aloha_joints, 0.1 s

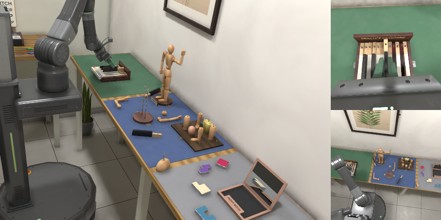R joints -39 50 117 -126 30 -20, 470 272 72, 63 0 -78, 3 -100 3, 9. Torso joints 521. Base. Camera -211 -1418 799, 48 73 -48, 86 -49 13
[-0.689, 0.864, 2.043, -2.193, 0.516, -0.350, 0.09, 0.521, 0.000, 0.000, 0.000]

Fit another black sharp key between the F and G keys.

[-0.687, 0.880, 2.040, -2.214, 0.523, -0.328, 0.00, 0.521, 0.000, 0.000, 0.000]
